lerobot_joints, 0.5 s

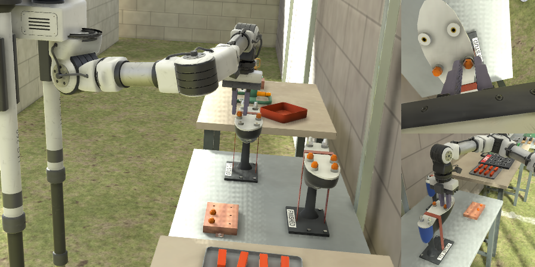R joints 29 97 -81 107 100 -95 -8, 667 206 914, 0 1 -100, -100 5 0, 22. Torso joints 564. Base. Camera 694 -1419 1390, -8 94 -32, 99 10 5
{"j1.pos": 28.9, "j2.pos": 97.2, "j3.pos": -81.4, "j4.pos": 107.4, "j5.pos": 99.8, "j6.pos": -95.4, "j7.pos": -7.7, "grip.pos": 20, "t1.pos": 563.9, "forward.pos": 0.0, "left.pos": 0.0, "turn_left.pos": 0.0}

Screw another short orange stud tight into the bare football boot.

{"j1.pos": 28.2, "j2.pos": 94.1, "j3.pos": -79.4, "j4.pos": 107.4, "j5.pos": 97.5, "j6.pos": -98.6, "j7.pos": -76.0, "grip.pos": 20, "t1.pos": 564.1, "forward.pos": 0.0, "left.pos": -0.1, "turn_left.pos": 0.0}
